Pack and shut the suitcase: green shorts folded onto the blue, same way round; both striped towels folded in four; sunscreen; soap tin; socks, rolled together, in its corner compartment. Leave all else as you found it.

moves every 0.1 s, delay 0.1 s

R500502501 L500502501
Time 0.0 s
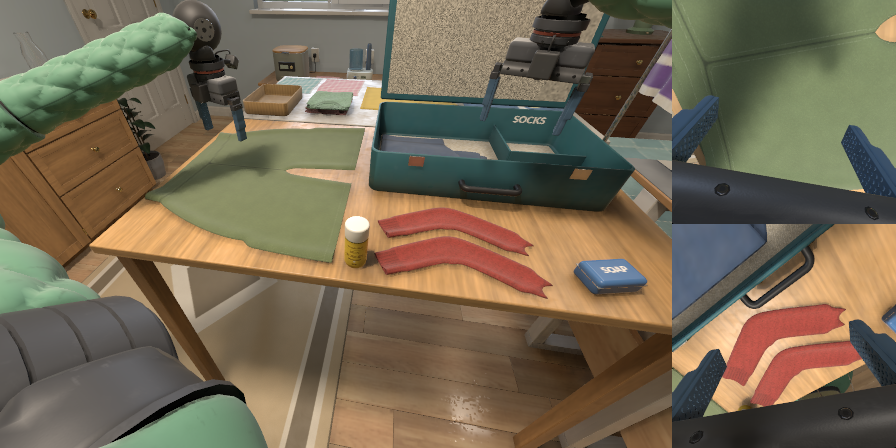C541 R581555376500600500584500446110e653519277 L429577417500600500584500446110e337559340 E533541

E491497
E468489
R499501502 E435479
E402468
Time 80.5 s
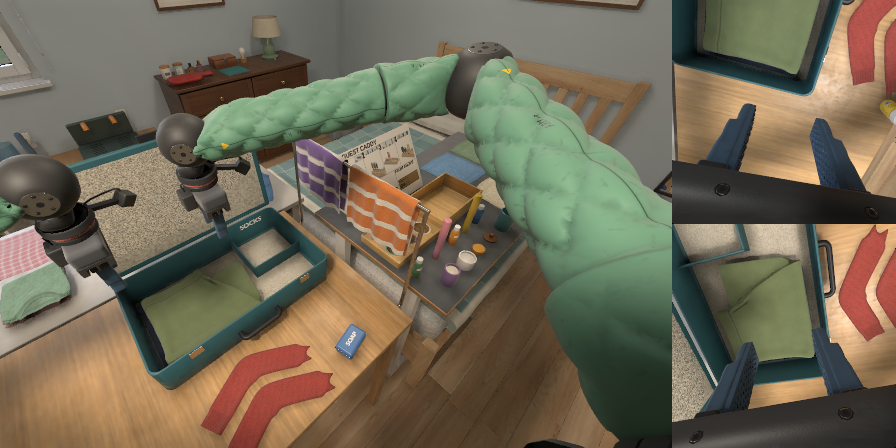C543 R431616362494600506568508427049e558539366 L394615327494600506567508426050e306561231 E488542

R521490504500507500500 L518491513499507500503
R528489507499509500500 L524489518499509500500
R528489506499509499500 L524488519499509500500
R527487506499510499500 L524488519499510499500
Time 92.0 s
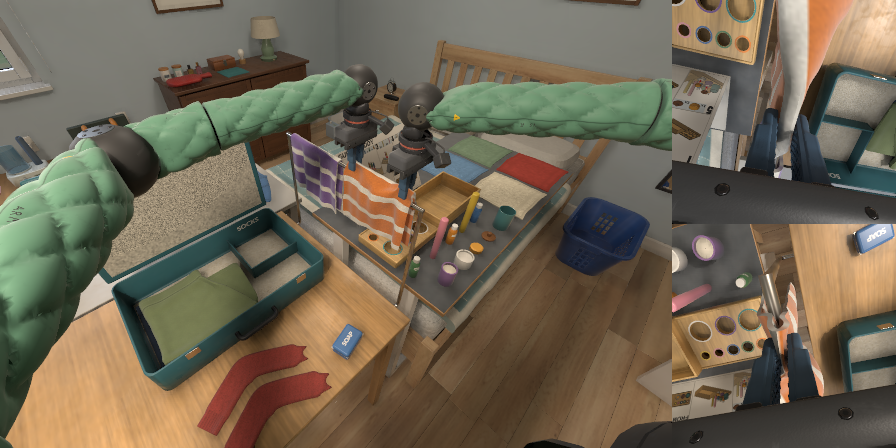C543 R539613388501600500426501433008e648542327 L509614421500600500426500433013e405561339 E488542

R498497499 L500497499
R498496499e495503505 L500497499
L499498498
L499499498
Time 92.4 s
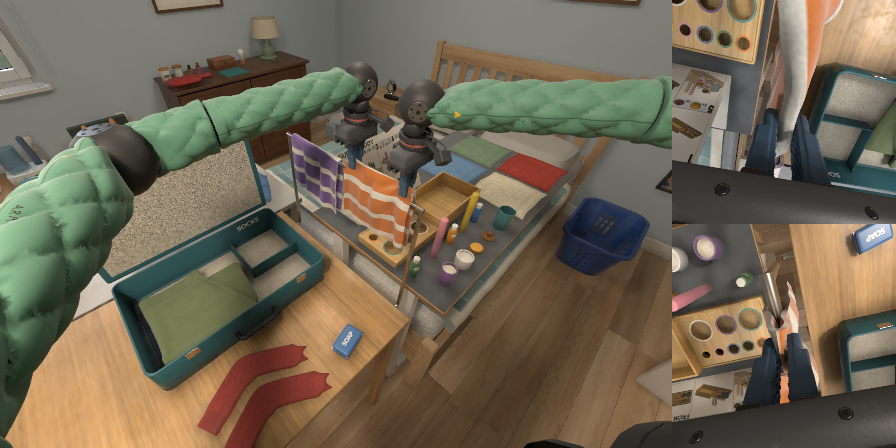C543 R539612388500600500426500433008e648541327 L510613421500600500426500433013e405561339 E488542

hold
hold
hold
hold
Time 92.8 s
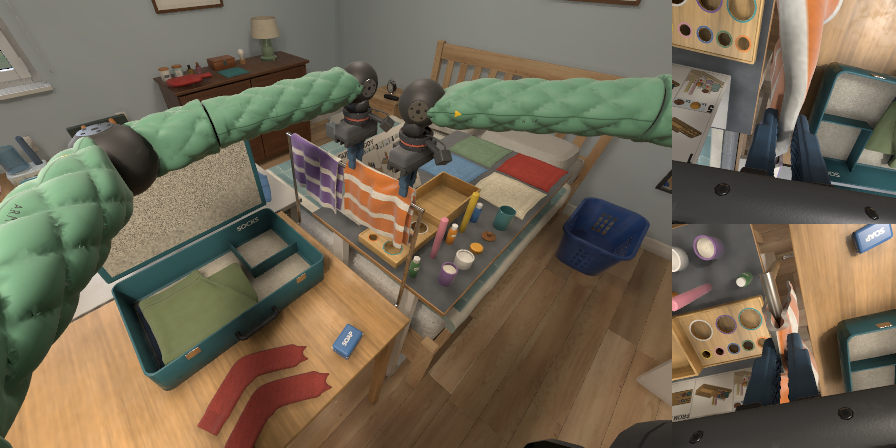C543 R539612388500600500426501433008e648540327 L510612421500600500426500433013e405561339 E488542

hold
hold
hold
hold
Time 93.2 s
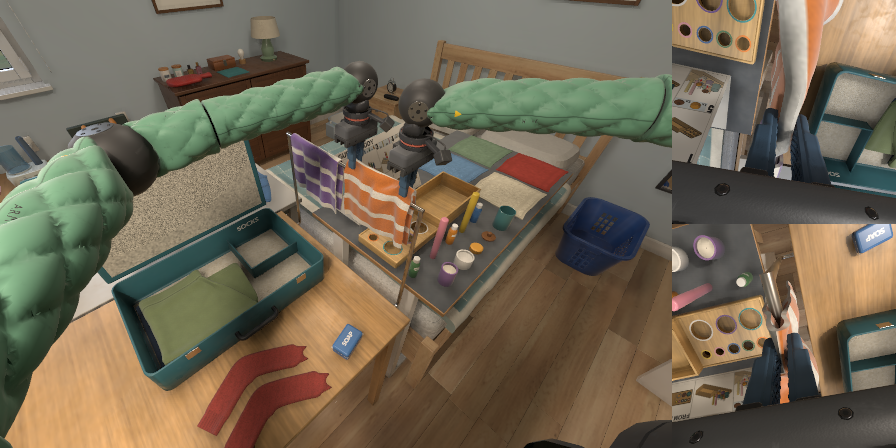C543 R539612388500600500426501433008e648540327 L509612421500600500426500433013e405561339 E488542

hold
hold
hold
hold
hold
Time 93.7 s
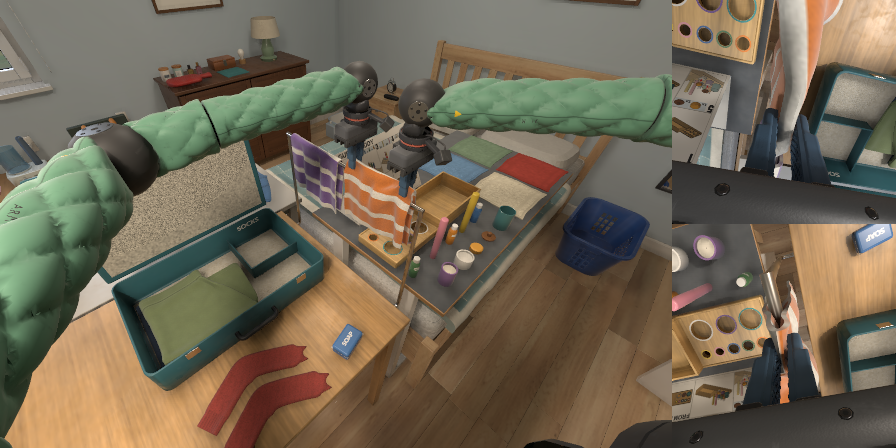C543 R539612388500600500426501433008e648540327 L509612421500600500426500433013e405561339 E488542

hold
hold
R498498498 L499498499500500500493
R498496498 L499497499500500500493
R498495498 L500496499500500500493
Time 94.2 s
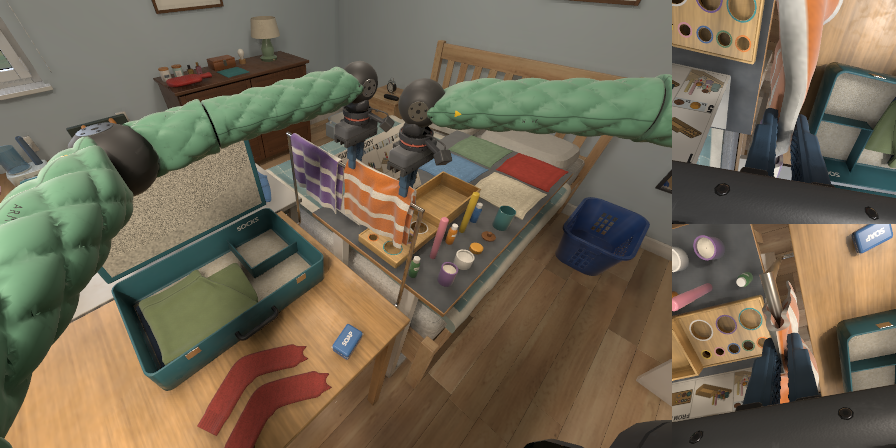C543 R539611388500600500426501433008e648540327 L509612421500600500426500433013e405560339 E488542

R498496498 L500496498
R498496498 L500496498
R497496498 L499497499
L499498499
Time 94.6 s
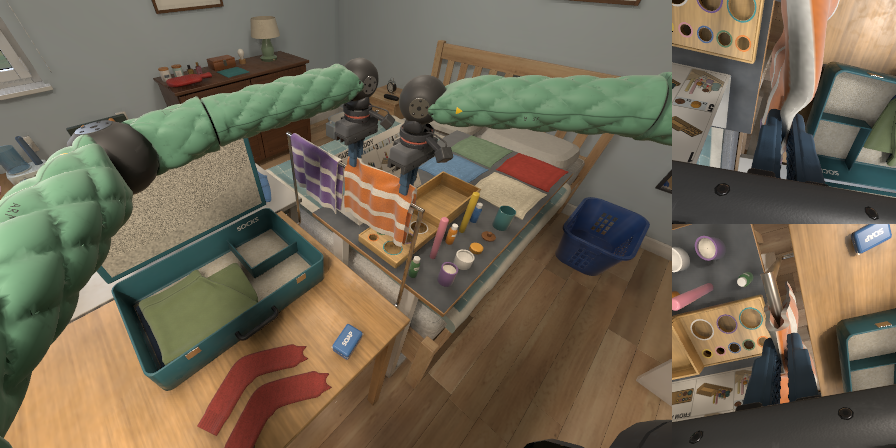C543 R539610388501600500426501433008e648540326 L510611421500600500426500433007e405560339 E488542

L499499499
hold
hold
hold
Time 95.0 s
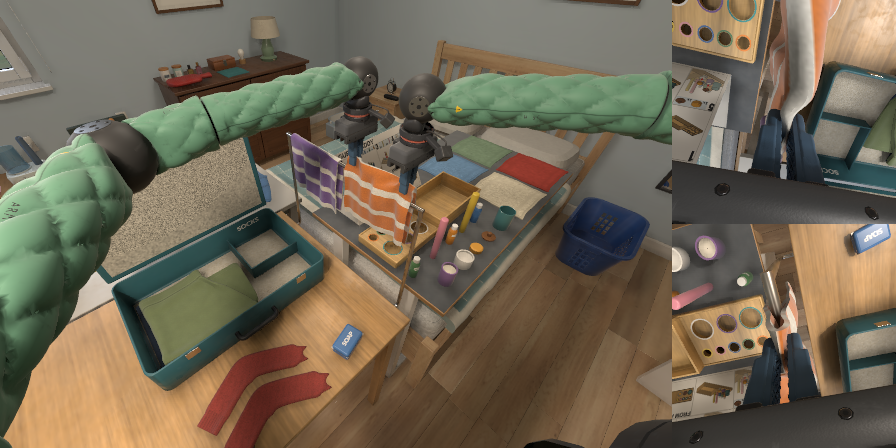C543 R539609388501600500426501433008e648540327 L509610421500600500426500433007e405560339 E488542

hold
L500499498
L500498497
hold
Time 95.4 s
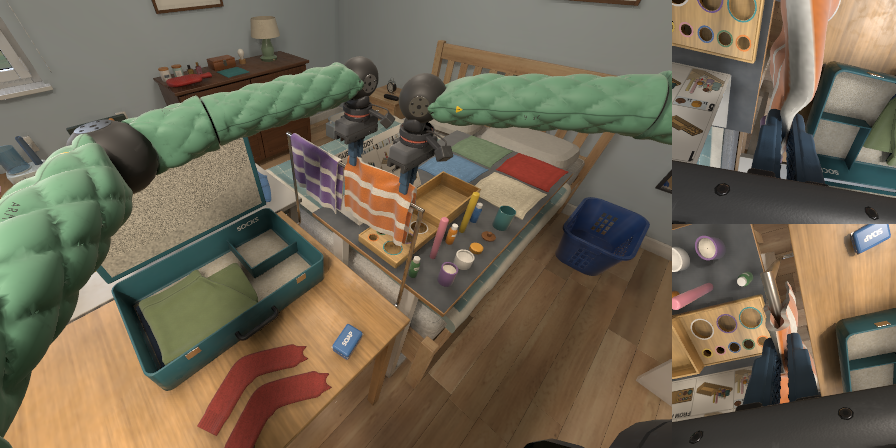C543 R539609388500600500426501433008e648540326 L509610421500600500426500433007e405559339 E488542

L499499498
hold
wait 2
R498490498 L499491499
R498481497 L499481499e531495505
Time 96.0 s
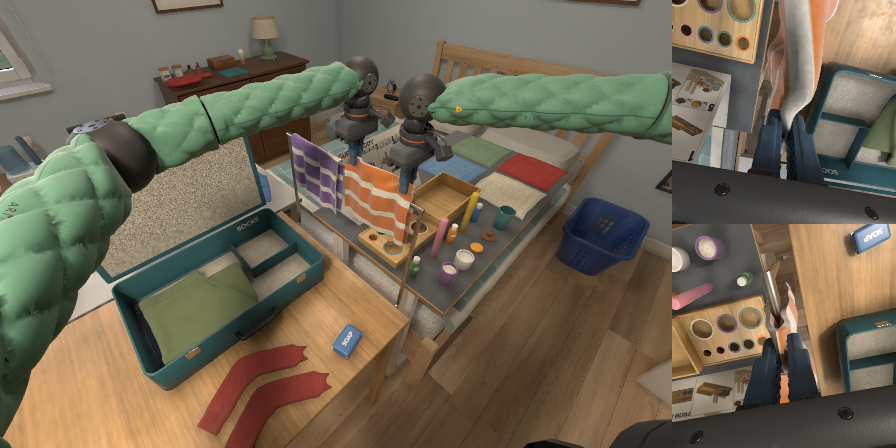C543 R539609388500600500426501433008e648540327 L510610420500600500426500433007e405559339 E488542

R497477496e498498502 L498476498e531492506
R497475496 L497475497e531494506
R495472496 L497473497e531492505
R494473495 L496473496
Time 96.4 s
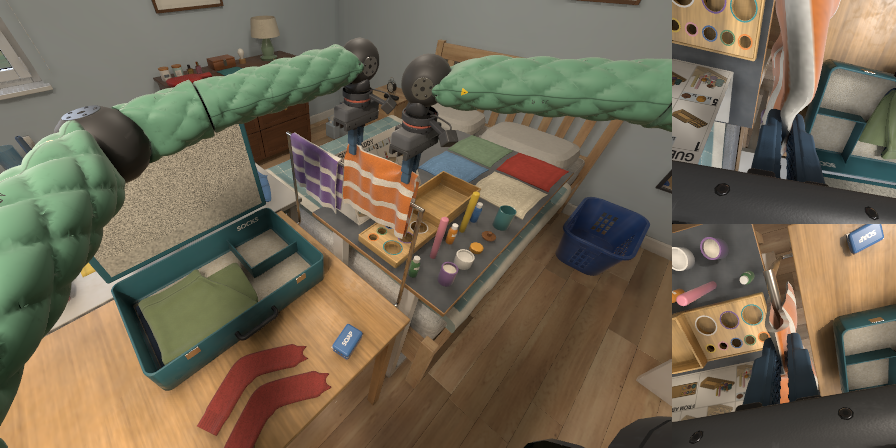C543 R538600387500600500426501433008e648536326 L509600420500600500426500433007e404554338 E488542

R493471494 L494471495
R491469493 L492470494
R489470491 L491472491
R486471489 L488472488
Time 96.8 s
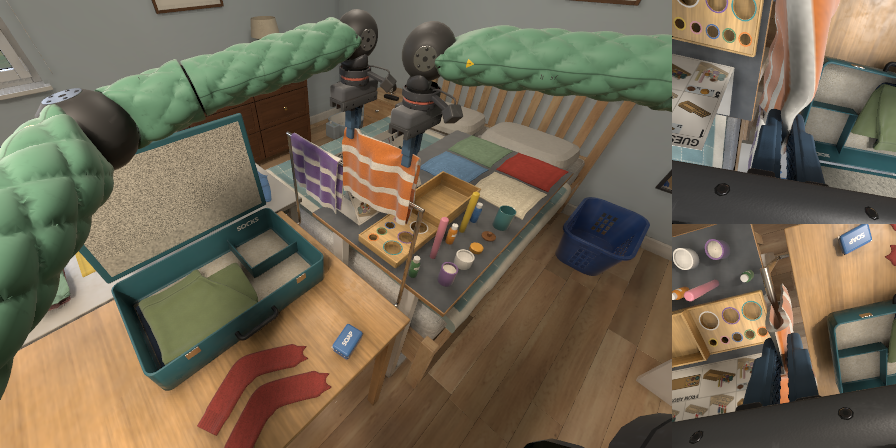C543 R536587385500600500426501433008e647532326 L507588418500600500426500433007e402547338 E488542

R481475485e490494508 L483475485
R477479483500499500500e489494509 L478478483500499500500e505495501
R474482482500498500500e488497511 L474483481500498500500e501497500
R473485482500498500500e487500512 L473486480500498500500e499501500
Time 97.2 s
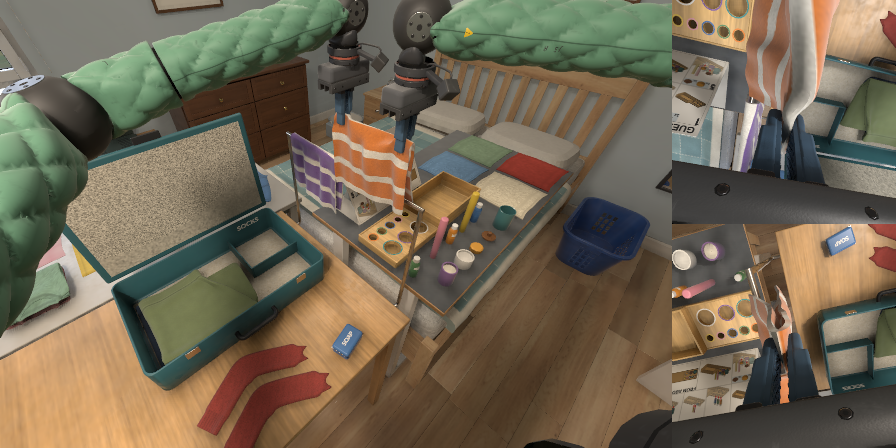C543 R530577380500600501426501433008e643526328 L500577413499600500426500433007e394543335 E488542

R474490482499498500500e487502512 L473491480499498499500e498504500
R473493482499497500500e487501512 L472493480499497500500
R473496483500497500500 L471496480500497500500
R472498483500497500500 L471499480500497500500
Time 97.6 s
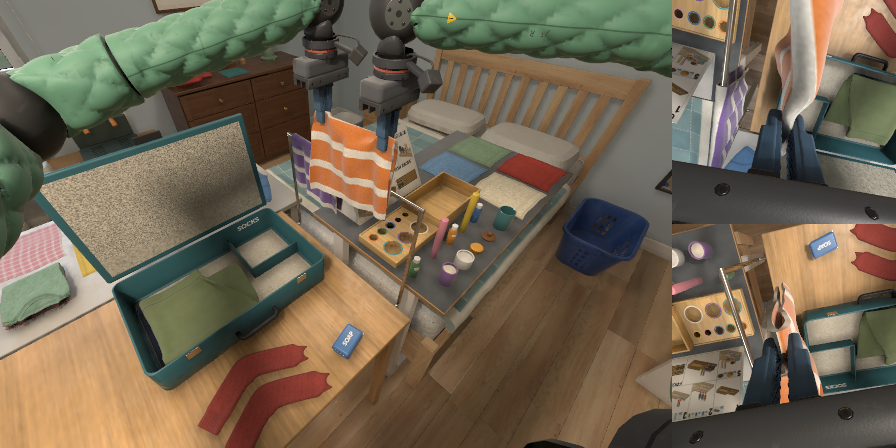C543 R519572373501600500428501430008e637521333 L488572404500600500429500430007e382541330 E488542

R473501485500496501500 L471501482499496500500
R473504487500496501500 L471503483499496500500
R474506488500497500500 L472506484500497500500
R475507489500496500500 L472507486500497500500
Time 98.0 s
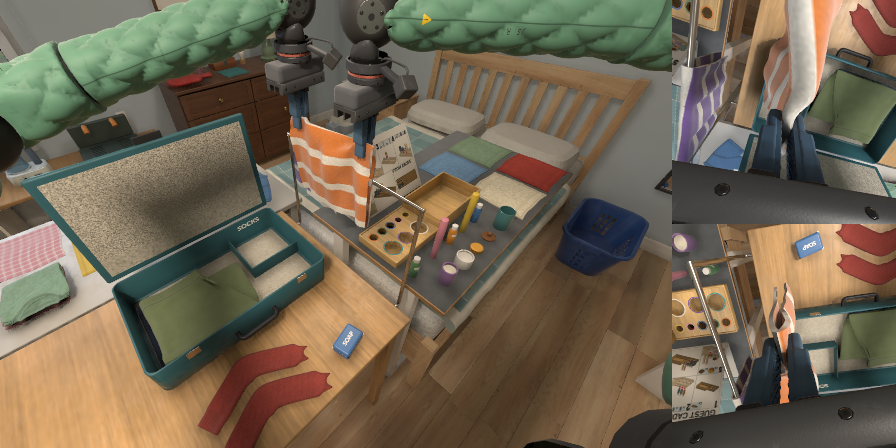C543 R508573367500600500432500426008e629519339 L476573397500600500433500426007e369543325 E488542

R476508491500496500500e486510512 L473509487499496500500e496510500
R477508492500496500500e488510511 L475510487499496500500e498509500
R479509492500496500500e488512511 L477510488500496500500e499511500
R481511493500497500500e490514510 L478510490500496500500e500512502
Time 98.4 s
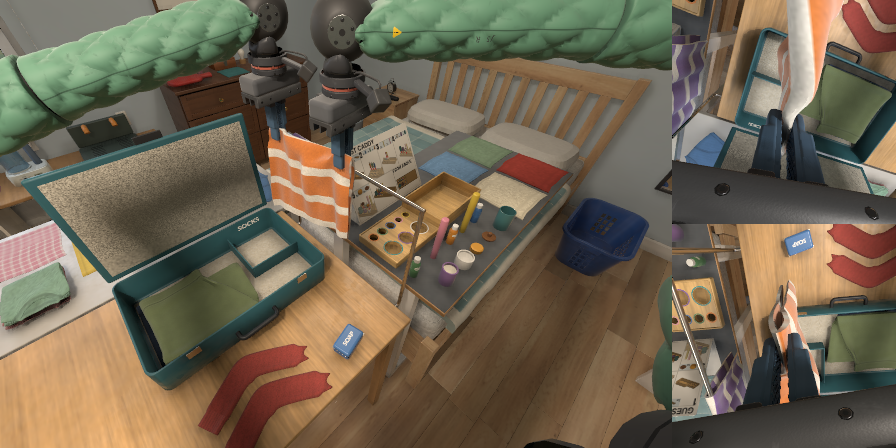C543 R499576364501600500437501423008e620518344 L465576391500600500437500423007e359546318 E488542

R482511495500497501500 L480510491500497500500
R484510496500497501500 L483509492500497500500
R490506496 L490506494
hold
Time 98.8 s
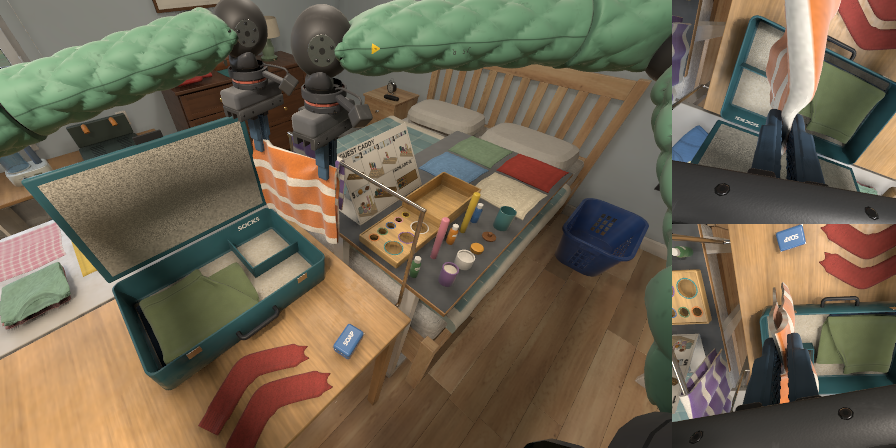C543 R492581362500600500441500420008e615519348 L457581388499600500441500420007e352549313 E488542

hold
hold
hold
hold
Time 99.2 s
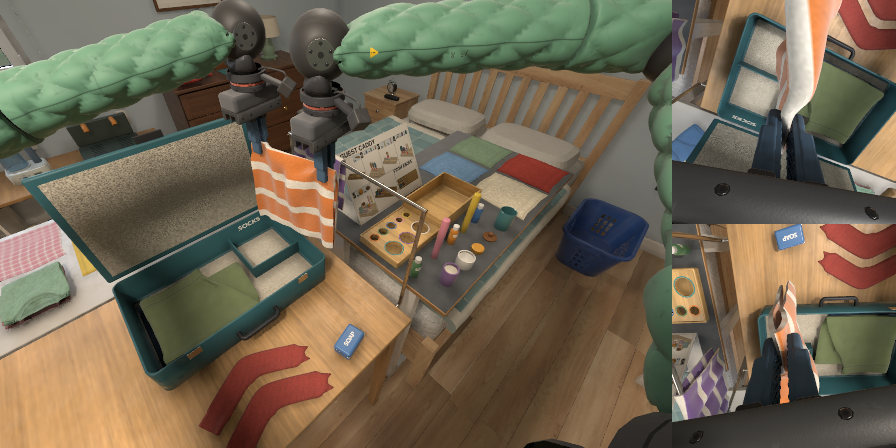C543 R492582361500600500441500419008e616519347 L457582387499600500441500419007e352549312 E488542

R497499497
hold
hold
R496500499
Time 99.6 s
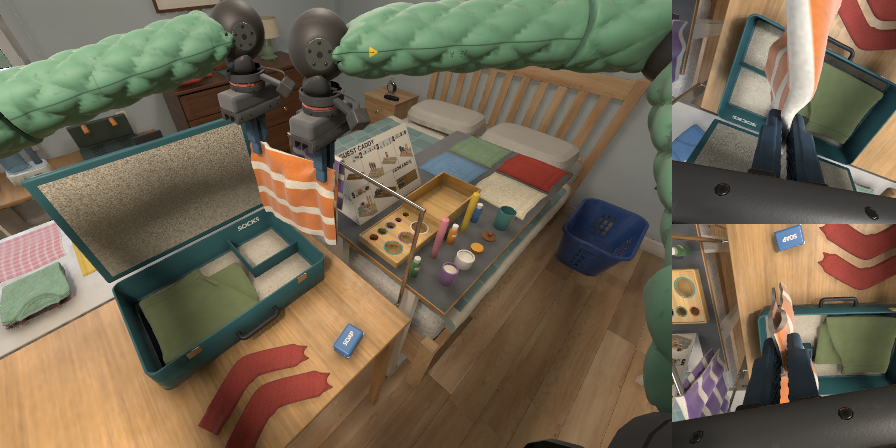C543 R492581361500600500441500419008e614519348 L456581387499600500441500419007e351549313 E488542

L498500499
hold
hold
hold
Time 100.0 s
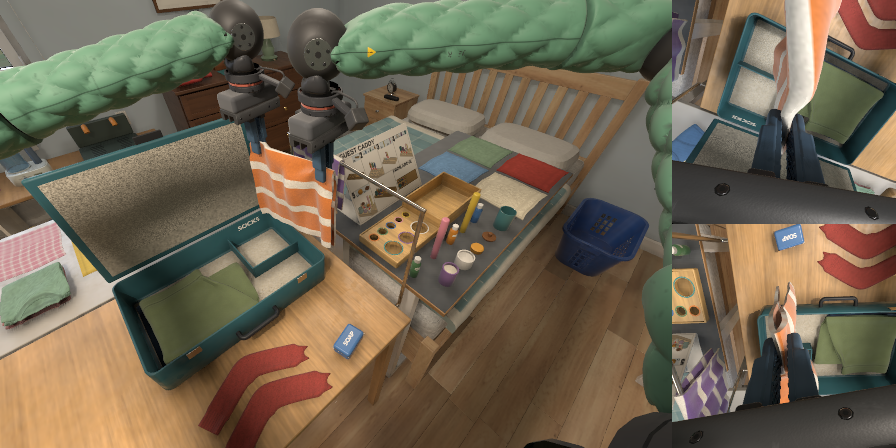C543 R491582362500600500441500419008e614519348 L456582387499600500441500419007e351549312 E488542

hold
hold
hold
hold
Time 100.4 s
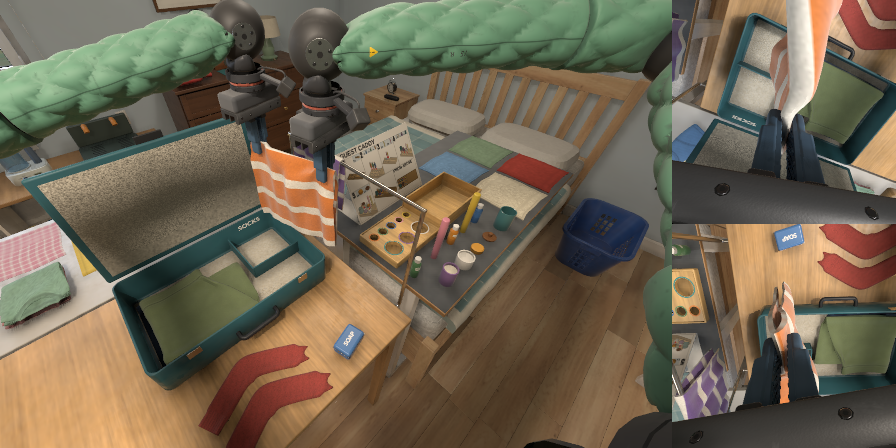C543 R492581361500600500441500419008e615519347 L456581387499600500441500419007e351549312 E488542

hold
hold
hold
hold
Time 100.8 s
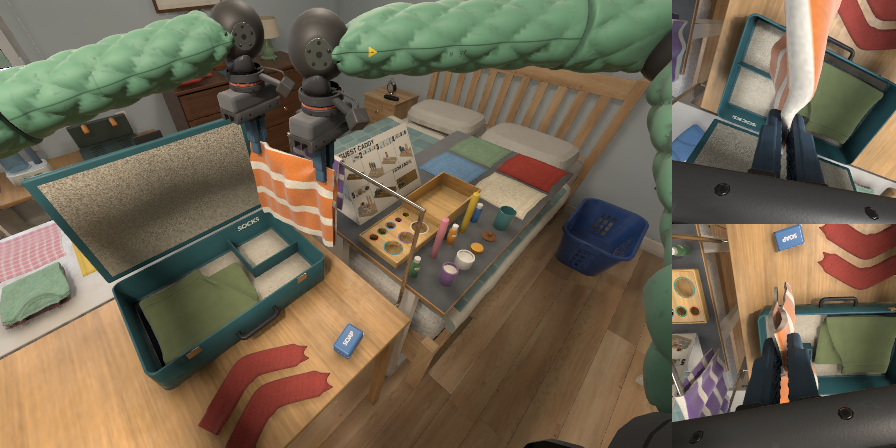C543 R491581361500600500441500419008e614519348 L456581387499600500441500419007e351549312 E488542

hold
hold
hold
hold
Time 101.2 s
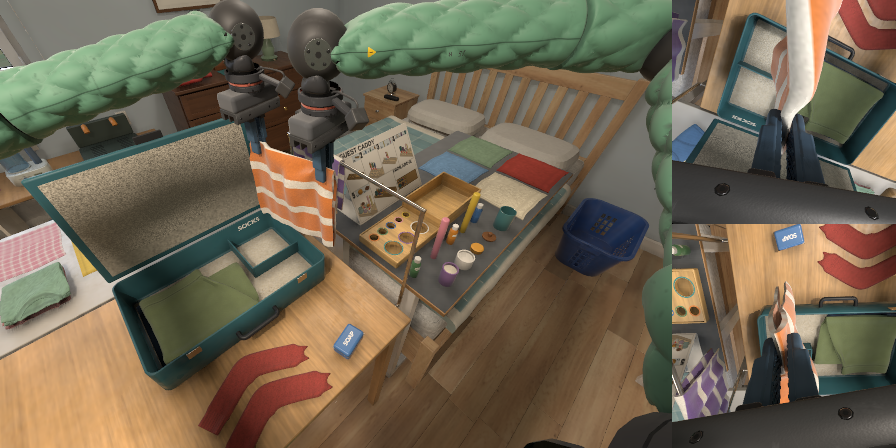C543 R491582361500600500441500419008e614519348 L456582387499600500441500419007e351549312 E488542

hold
hold
hold
hold
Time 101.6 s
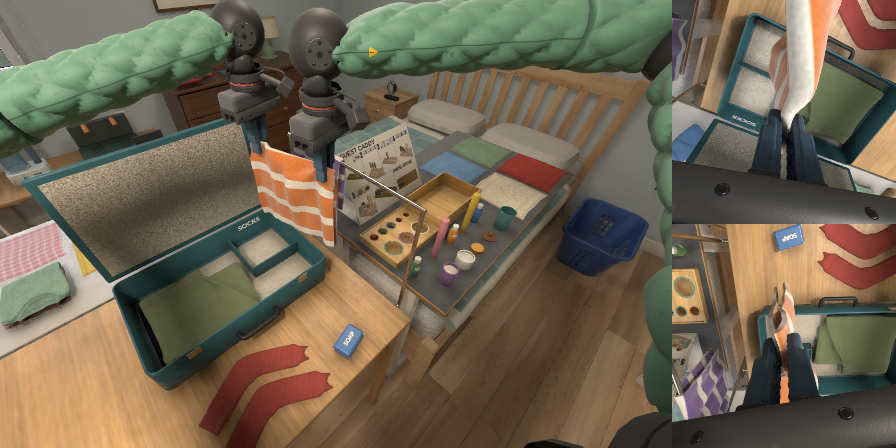C543 R492581361500600500441500419008e615519348 L456581387499600500441500419007e351549312 E488542

hold
hold
hold
hold
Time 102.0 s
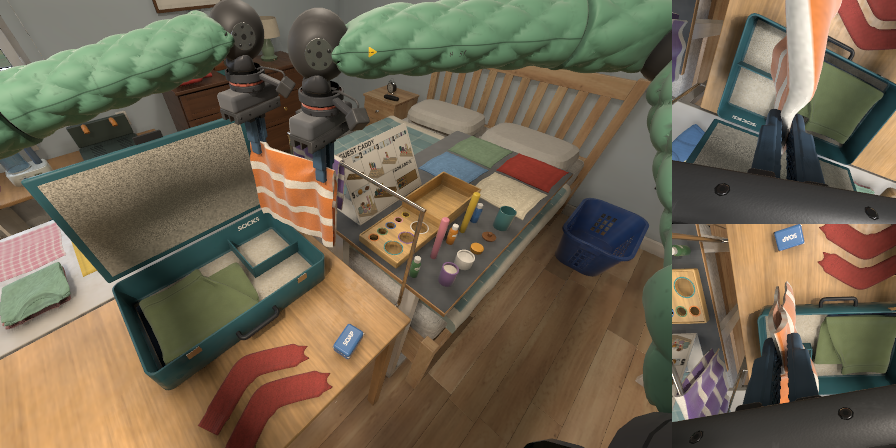C543 R491581361500600500441500419008e614519348 L456581387499600500441500419007e351549312 E488542

hold
hold
hold
hold
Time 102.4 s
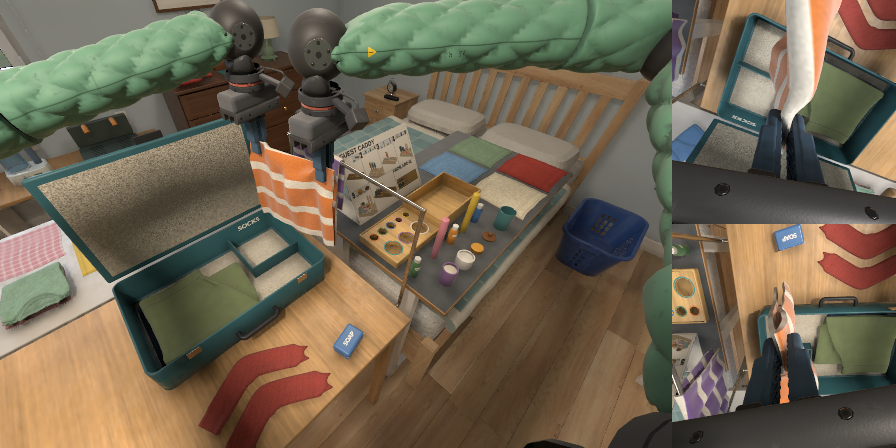C543 R491581361500600500441500419008e614519348 L456581387499600500441500419007e351549312 E488542

B499502504
B497508515
B495515529
B492521541
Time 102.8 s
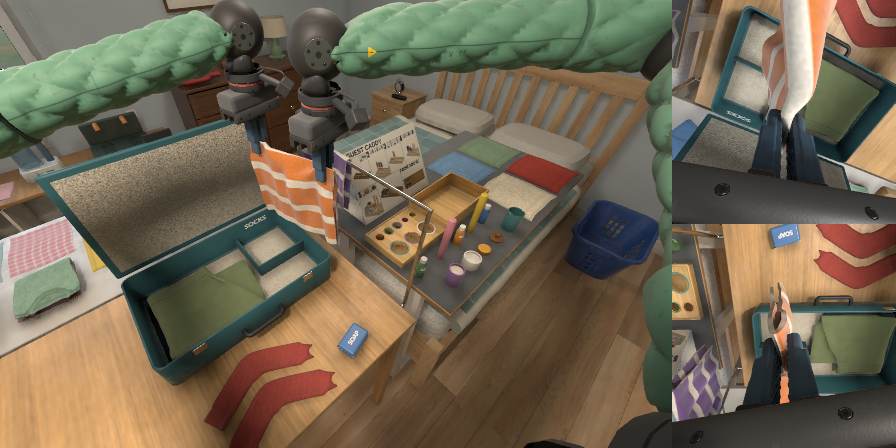C543 R490581361499600500441500420008e613519347 L455581387499600500441499419007e350549313 E488542

B488529555
B485533565
B485536569
B486538572
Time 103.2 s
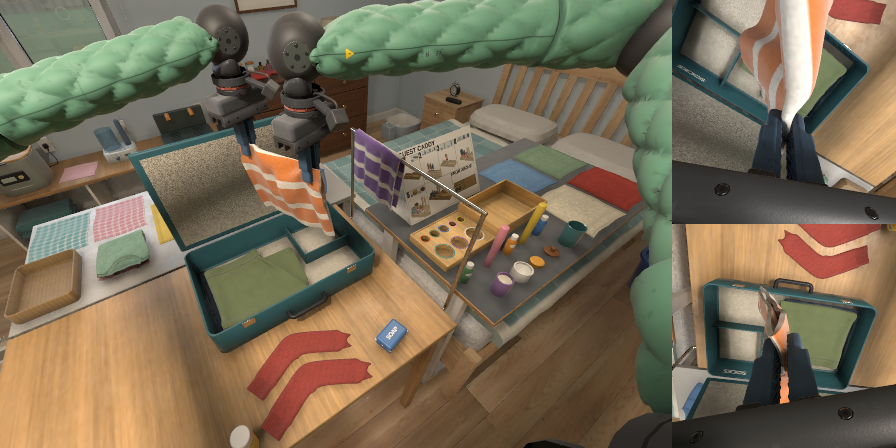C543 R483582363499600500441500419008e604519351 L447582389499600500441500419007e343551317 E488542

B487536569
R513500501500500501500 B487534567
B488530559
B489526550
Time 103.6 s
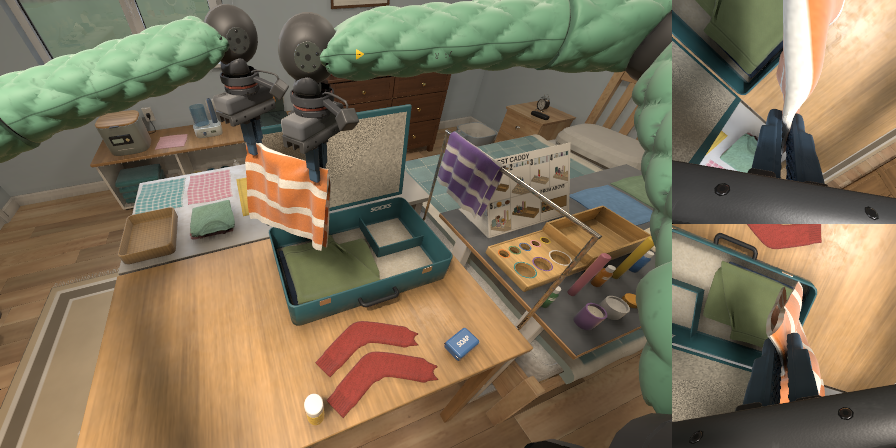C543 R489582364501600500441501419008e613520351 L453582390500600500441500419006e352551318 E488542

B491520539
B495512525
hold
hold
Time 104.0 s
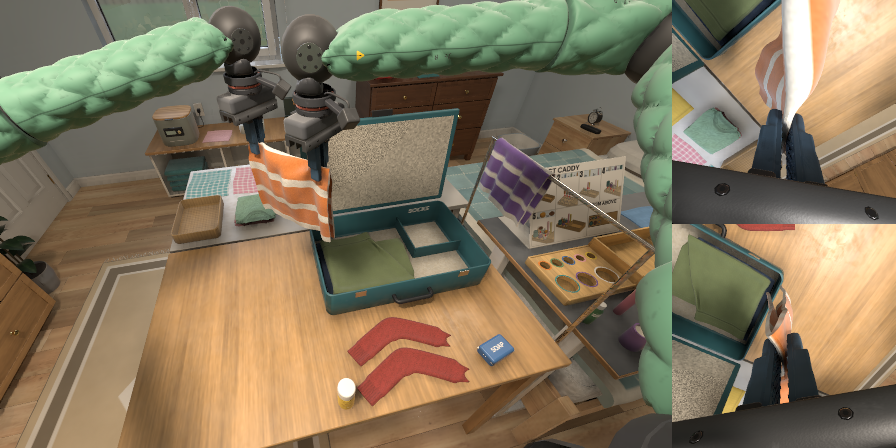C542 R489581368501600501441501419008e612521360 L454581395500600501441501419006e352552324 E488542

hold
hold
hold
hold
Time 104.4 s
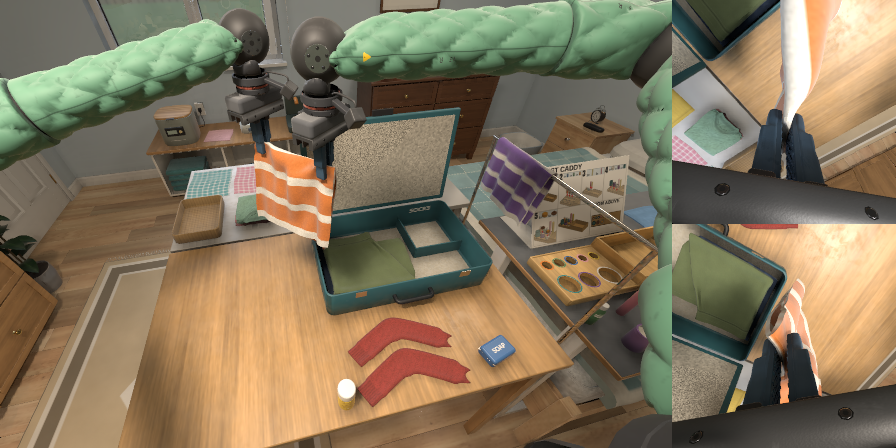C542 R490583370499600500441499419008e609523356 L455582396499600500441499419006e350551322 E488542

hold
hold
hold
hold
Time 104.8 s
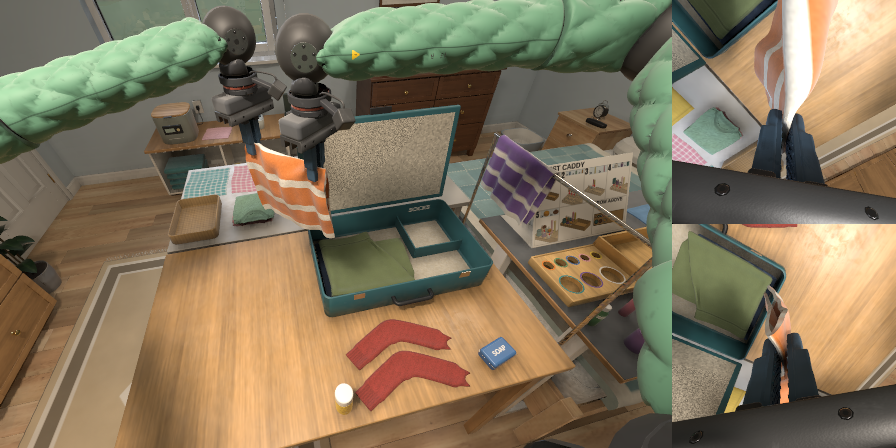C543 R486582365500600500441500419008e605520354 L451582391499600500441500419006e345551314 E488542

R502501499 L502500498
R504503504
hold
hold
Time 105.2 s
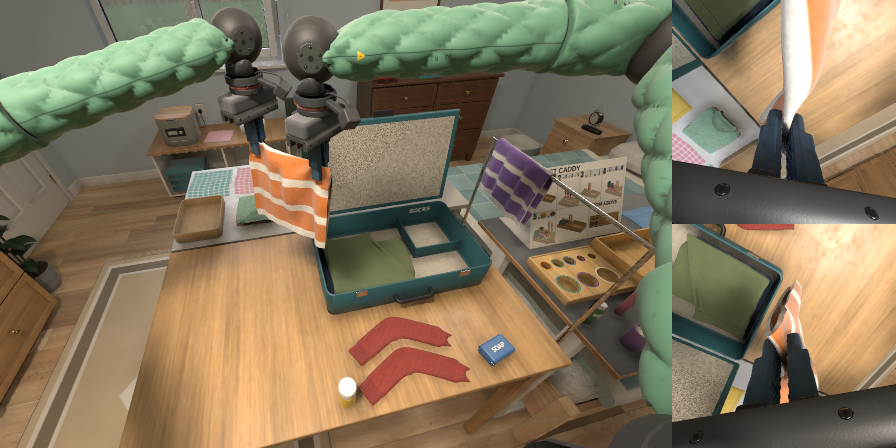C542 R489581369500600501441501419008e610522360 L454581395500600501441500419006e350552323 E488542

hold
hold
hold
E507506
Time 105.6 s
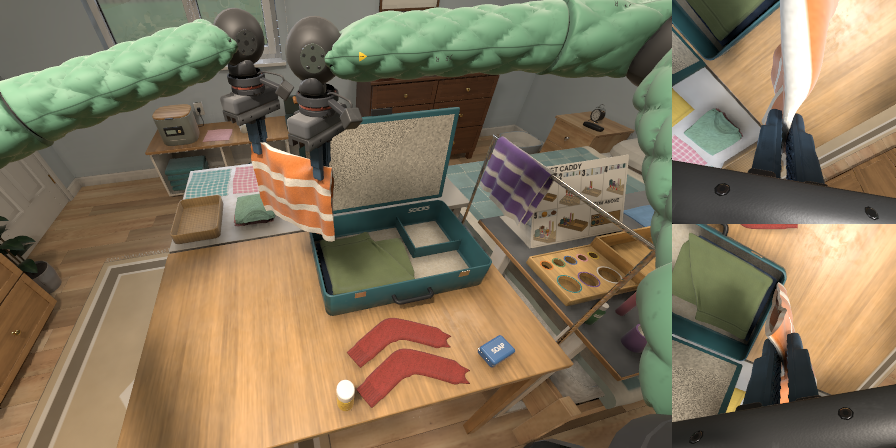C542 R489583369500600500441500419008e608522356 L453583395499600500441499419006e349552320 E488542

E526522
E544537
L497499496 E549541
E535529
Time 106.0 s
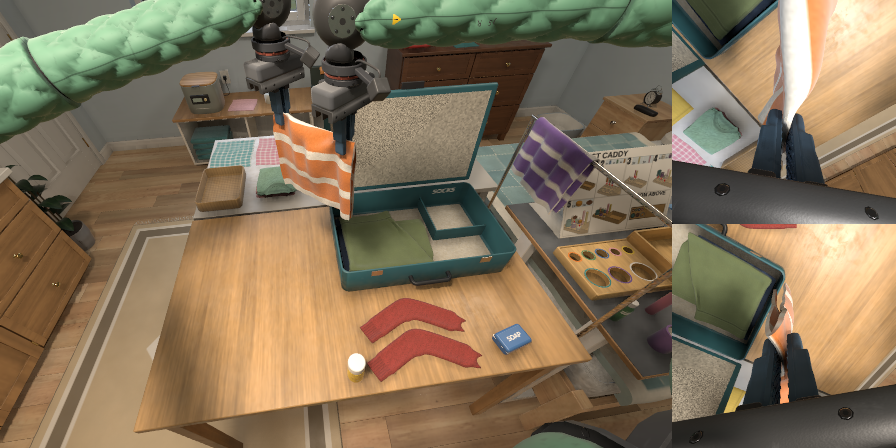C548 R504579368500600500432500427008e621518343 L472579397499600500432500427006e359549336 E495548

hold
hold
hold
hold
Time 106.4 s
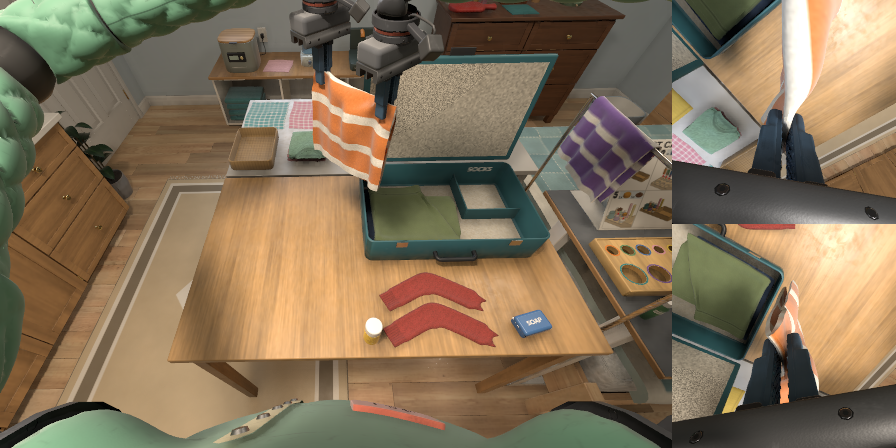C552 R520577370500600500426501433008e635518335 L490577403500600500426500433006e374547353 E500552

hold
hold
hold
hold
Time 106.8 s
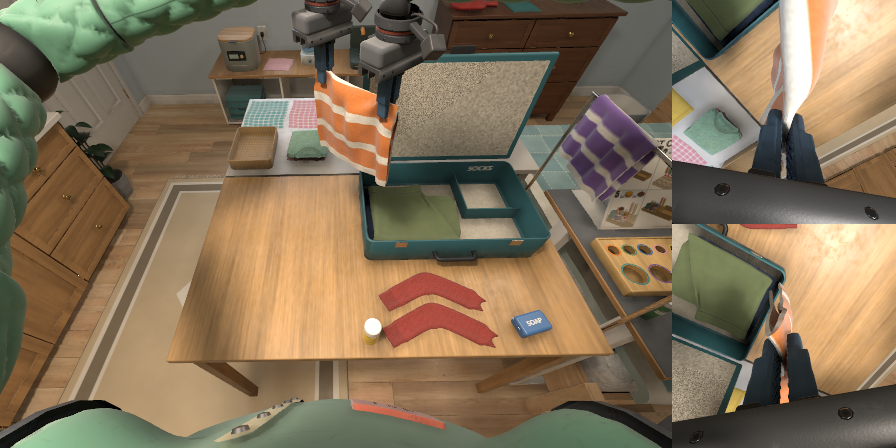C552 R519578370500600500425500433008e634518333 L490578402499600500425499433006e373547351 E500552

hold
hold
hold
hold
